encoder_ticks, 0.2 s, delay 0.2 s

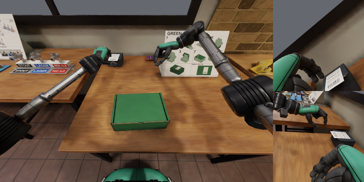R joints 84 22 -38 47 94 -90 -35, 646 -118 163, -30 34 -89, 51 85 16, 0, tips 15 41 124, 23 50 125, 6 51 125, -10 41 60, -21 40 55. L joints 63 40 -50 91 2 -41 58, 749 183 139, 67 -3 -75, -74 5 -67, 30, tips 15 -25 125, 24 -70 125, 6 -70 126, -10 -41 66, -22 -39 60. Torso joints 172. Base. Head 0 34. Camera 183 0 434, 68 0 -73, 0 -100 0
3008,2296,1617,2581,3122,1029,1654,0,15,41,124,23,50,125,6,51,125,-10,41,60,-21,40,55,2768,2498,1477,3083,2073,1581,2703,30,15,-25,125,24,-70,125,6,-70,126,-10,-41,66,-22,-39,60,172,0,0,2048,2048,2440

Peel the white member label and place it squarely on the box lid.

3005,2299,1618,2589,3123,1029,1658,0,15,45,123,24,48,124,6,50,124,-10,41,61,-21,40,55,2767,2499,1478,3087,2072,1579,2703,30,15,-25,125,24,-70,125,6,-70,126,-10,-40,65,-21,-39,60,172,27,4,2048,2047,2439
